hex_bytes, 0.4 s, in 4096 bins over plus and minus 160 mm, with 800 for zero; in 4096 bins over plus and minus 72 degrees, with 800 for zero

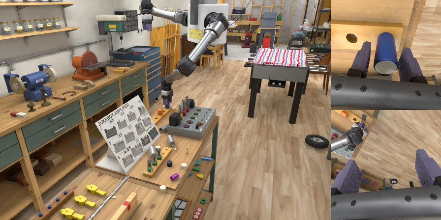R -143 180 1943, 0 100 0, -36 0 93, 94. L -1 723 1786, 0 100 0, 52 0 85, 49. Base. Camera 808, -1 41 91, 100 2 0

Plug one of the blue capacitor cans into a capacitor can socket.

800800800800800800000805803811800800800E6C800800800
